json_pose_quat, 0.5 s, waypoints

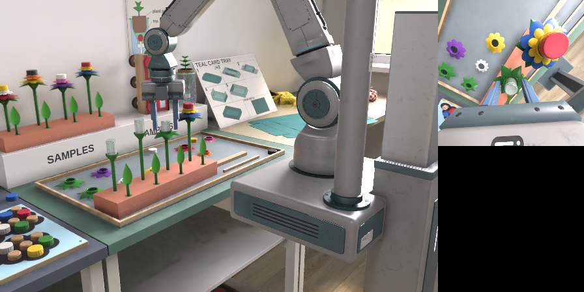R 473 136 959, -1 0 -100, -74 -67 1, 45. Base. Camera -442 908 1267, 65 -70 -30, -74 -68 -1
{"arm": {"position": [0.473, 0.136, 0.959], "rotation": [0.003, 0.915, -0.404, -0.003], "gripper": 0.045}, "base": [0.000, 0.000, 0.000]}

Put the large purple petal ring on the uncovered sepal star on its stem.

{"arm": {"position": [0.530, 0.158, 0.987], "rotation": [0.004, 0.927, -0.376, -0.005]}}
